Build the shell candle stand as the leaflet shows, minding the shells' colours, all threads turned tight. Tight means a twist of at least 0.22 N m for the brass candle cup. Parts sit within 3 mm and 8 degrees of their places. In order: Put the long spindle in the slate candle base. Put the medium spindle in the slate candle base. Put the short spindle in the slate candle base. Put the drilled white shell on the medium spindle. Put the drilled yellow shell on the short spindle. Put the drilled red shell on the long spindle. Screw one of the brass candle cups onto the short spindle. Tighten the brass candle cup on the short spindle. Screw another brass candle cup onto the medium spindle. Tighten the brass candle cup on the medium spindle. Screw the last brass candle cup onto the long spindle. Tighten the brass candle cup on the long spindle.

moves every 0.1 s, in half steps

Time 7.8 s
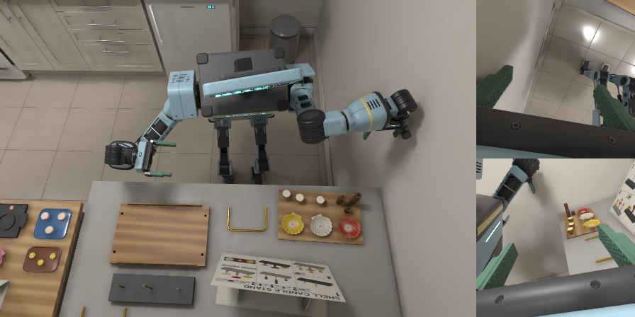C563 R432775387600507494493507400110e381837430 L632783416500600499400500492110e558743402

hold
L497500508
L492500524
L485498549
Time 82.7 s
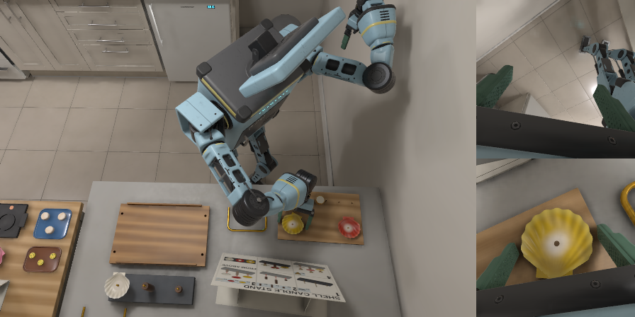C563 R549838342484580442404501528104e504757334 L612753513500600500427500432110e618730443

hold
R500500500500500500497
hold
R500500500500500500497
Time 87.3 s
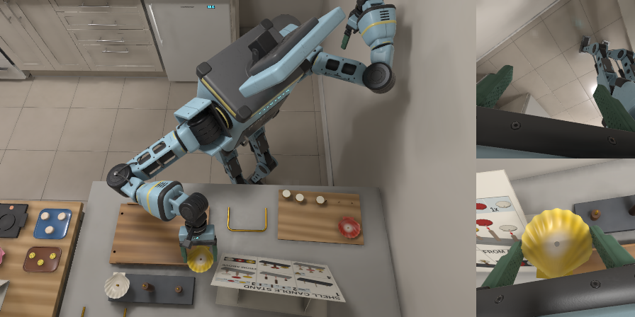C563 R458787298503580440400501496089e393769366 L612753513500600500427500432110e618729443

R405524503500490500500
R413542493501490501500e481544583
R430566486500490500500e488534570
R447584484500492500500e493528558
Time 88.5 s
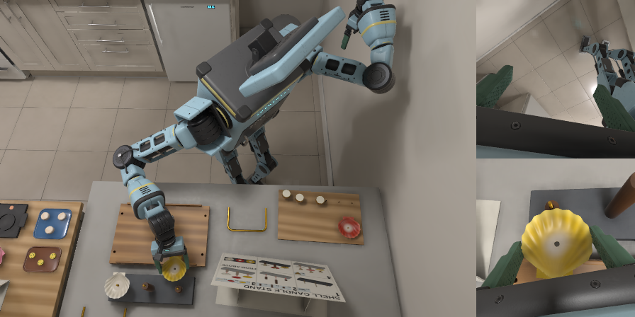C563 R433818294510581442401500483089e388784392 L612753513500600500427500432110e618730443

R502500496
R504500483
R507500464
R510498442
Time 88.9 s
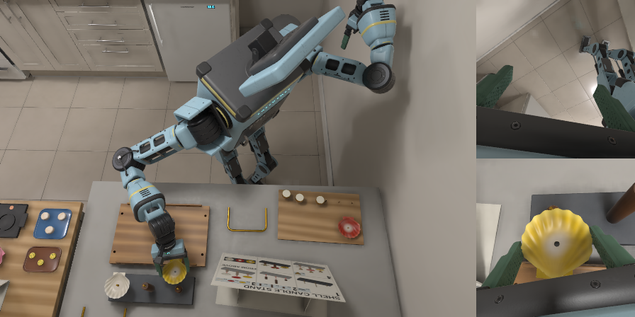C563 R434818290510581442401500483089e388783388 L612753513500600500427500432110e618730443

R513500431e513488437
R513504440e514492447
R509508457497500500500
R504510478
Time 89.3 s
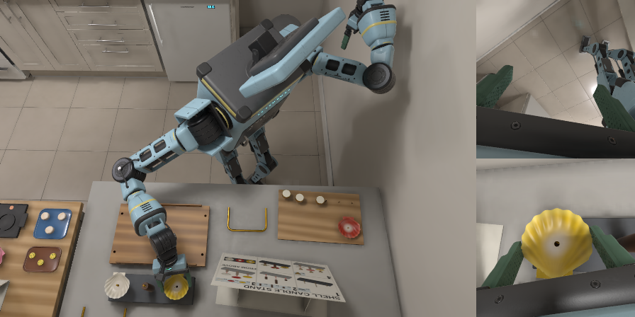C563 R436819278510580441401500483089e391781376 L612753513500600500427500432110e618730443

R500510494
R501510501
R501512501
R500516500
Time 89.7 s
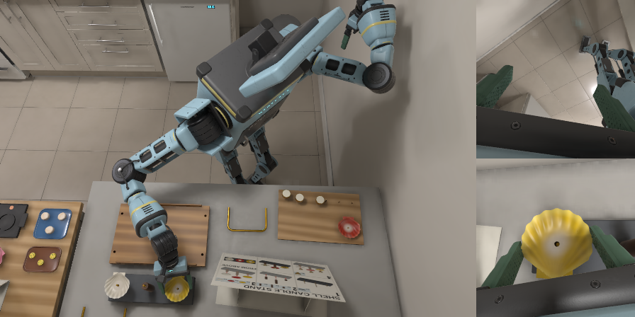C563 R437821277510580441401500483089e391781376 L612753513500600500427500432110e618730443

R499520501e497492500
R499518499e494484497
R500514500e494484497
hold
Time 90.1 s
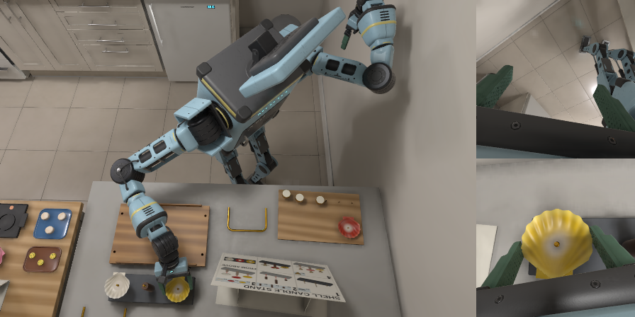C563 R436825277510580441401500483089e391778376 L612753513500600500427500432110e618730443

hold
hold
hold
R500502500500500500504
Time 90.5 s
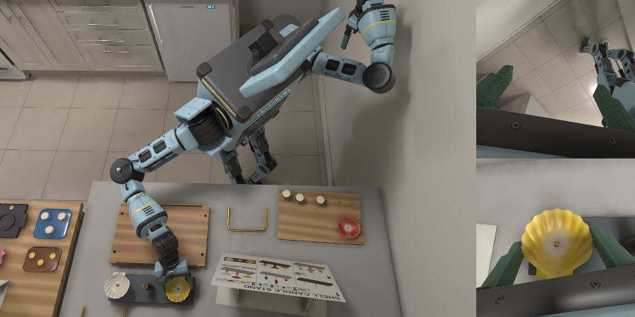C563 R436825277510580441401500483089e390778376 L612753513500600500427500432110e618730443

hold
R500500500500500500517
hold
hold
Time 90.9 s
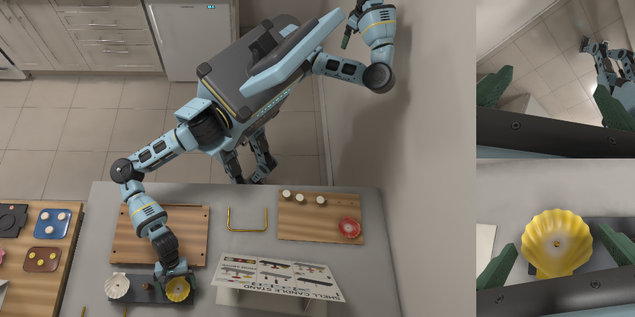C563 R436825277510580441401500483110e390778376 L612753513500600500427500432110e618730443

hold
R500490503
R498474507
R497450511
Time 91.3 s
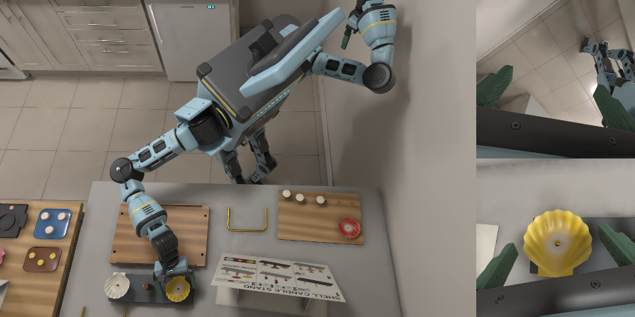C563 R436823278510580441401500483110e390778376 L612753513500600500427500432110e618730443

R497422511e496490504
R500400508e497488497
R500394503e501484486
R503392500e504484478
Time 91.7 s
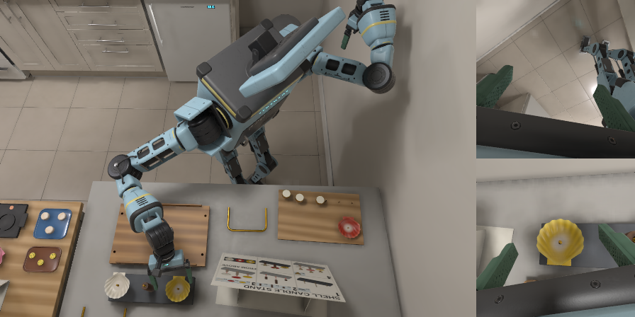C563 R436804280510580441401500483110e389775376 L612753513500600500427500432110e618730443

R506390500e506476471
R520398507e509476465
R543408515e512474459
R568430524e516470455
